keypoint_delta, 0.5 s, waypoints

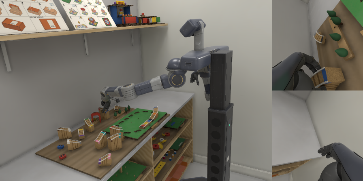R 512 552 1987, 1 100 0, -29 0 96, 96, tips 15 -12 123, 21 106 124, 4 106 125, -13 107 122, -28 104 102. L -306 634 1649, -43 90 10, -22 0 -98, 38, tips 15 -20 124, 24 -73 126, 6 -73 126, -10 -40 66, -21 -39 59. Base. Camera 725, -2 28 96, 100 8 0

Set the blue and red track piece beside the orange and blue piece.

R500500500 L500502500504499521495499479t501484497i499509499m500510498r500500497l501500497 B500500500
